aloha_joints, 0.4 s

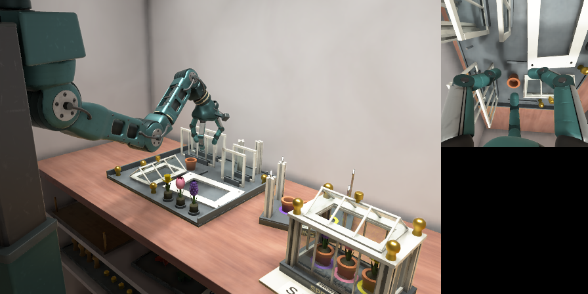R joints 11 57 69 -23 -92 -143, 666 -146 142, 7 5 -100, -59 81 0, 56, tips 0 -36 153, 31 18 152, -31 18 153. Torso joints 585. Base. Camera -523 -533 573, 91 25 -34, 27 -96 2
[0.187, 0.999, 1.206, -0.407, -1.609, -2.494, 0.38, 0.000, -0.036, 0.153, 0.031, 0.018, 0.152, -0.031, 0.018, 0.153, 0.585, 0.000, 0.000, 0.000]

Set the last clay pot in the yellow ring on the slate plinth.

[0.079, 1.019, 0.980, -0.452, -1.453, -2.332, 0.38, 0.000, -0.035, 0.153, 0.031, 0.019, 0.152, -0.032, 0.018, 0.152, 0.585, 0.000, 0.000, 0.000]
